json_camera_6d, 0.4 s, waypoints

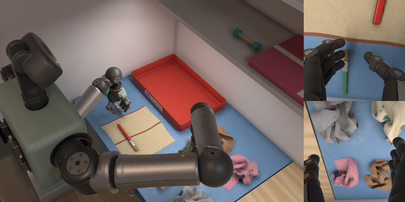R 169 254 1374, -1 69 73, -59 -59 55, 126, tips 0 -75 145, 23 74 147, 0 74 147, -23 74 147. L -167 40 1747, 2 67 74, -83 43 -36, 34, tips 0 27 145, 23 -25 147, 0 -25 147, -23 -25 147. Base. Camera 1349, 1 -69 -73
{"right": {"position": [0.169, 0.254, 1.374], "rotation": [-0.806, 0.425, -0.412, -0.592, -0.588, 0.551], "gripper": 0.126, "thumb": [0.000, -0.075, 0.145], "index": [0.023, 0.074, 0.147], "middle": [0.000, 0.074, 0.147], "ring": [-0.023, 0.074, 0.147]}, "left": {"position": [-0.167, 0.040, 1.747], "rotation": [0.557, 0.608, -0.566, -0.830, 0.426, -0.359], "gripper": 0.034, "thumb": [0.000, 0.027, 0.145], "index": [0.023, -0.025, 0.147], "middle": [0.000, -0.025, 0.147], "ring": [-0.023, -0.025, 0.147]}, "base": [0.000, 0.000, 0.000]}

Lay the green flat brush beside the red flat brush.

{"right": {"position": [0.169, 0.254, 1.374], "rotation": [-0.806, 0.425, -0.412, -0.592, -0.589, 0.551], "gripper": 0.126, "thumb": [0.000, -0.075, 0.145], "index": [0.023, 0.074, 0.147], "middle": [0.000, 0.074, 0.147], "ring": [-0.023, 0.074, 0.147]}, "left": {"position": [-0.202, -0.019, 1.809], "rotation": [0.563, 0.605, -0.563, -0.826, 0.416, -0.380], "gripper": 0.034, "thumb": [0.000, 0.026, 0.145], "index": [0.023, -0.025, 0.147], "middle": [0.000, -0.025, 0.147], "ring": [-0.023, -0.025, 0.147]}, "base": [0.000, 0.000, 0.000]}
